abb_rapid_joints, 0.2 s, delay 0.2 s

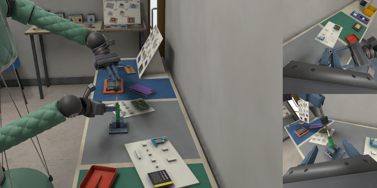R joints 2 34 1 115 82 -59 136, 703 -297 144, 54 76 -37, 81 -58 0, 80. L joints 61 17 -72 107 -140 60 31, 741 -242 249, 46 -63 -63, -81 -59 0, 9. Torso joints 779. Base. Camera 903 -1485 743, -4 91 -42, 100 3 -2
T_ROB_R: MoveAbsJ [1.6,34.3,0.7,115.2,81.6,-59.0,135.9], vmax, fine, tool0;
T_ROB_R: g_MoveTo 80.3;
T_ROB_L: MoveAbsJ [61.0,17.0,-71.5,107.2,-139.7,60.4,31.2], vmax, fine, tool0;
T_ROB_L: g_MoveTo 9.2;
Set_torso [778.6];
Set_base [0.0,0.0,0.0];

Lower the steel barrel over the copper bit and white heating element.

T_ROB_L: MoveAbsJ [60.7,17.1,-71.6,107.0,-140.0,60.1,31.1], vmax, fine, tool0;
T_ROB_L: g_MoveTo 0.0;
